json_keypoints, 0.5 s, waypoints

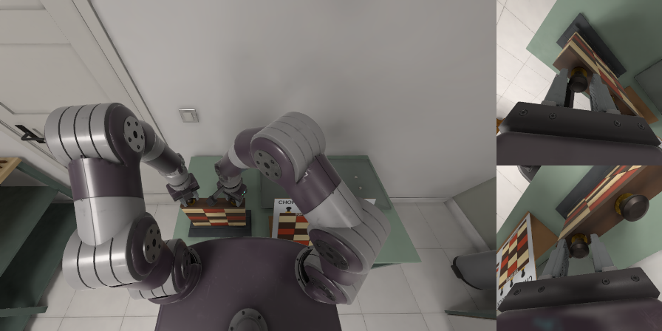R 314 56 298, 1 -1 -100, 52 85 0, 39. L 315 228 297, -3 0 -100, 57 -82 -2, 38. Base. Head 0 54. Camera 14 2 945, 58 0 -81, 0 -100 0
{"right": {"points": [312.9, 57.3, 417.8, 298.9, 31.5, 297.9, 329.3, 81.4, 297.8]}, "left": {"points": [319.4, 227.8, 416.7, 332.1, 204.2, 296.1, 298.8, 252.3, 297.4]}, "base": [0.0, 0.0, 0.000], "head": [-0.001, 0.948]}

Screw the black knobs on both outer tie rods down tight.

{"right": {"points": [312.8, 55.2, 417.9, 329.2, 31.0, 297.9, 298.9, 81.1, 297.9]}, "left": {"points": [317.4, 231.9, 415.9, 344.2, 231.9, 295.3, 286.1, 225.1, 296.5]}, "base": [0.0, 0.2, 0.000], "head": [0.001, 0.949]}
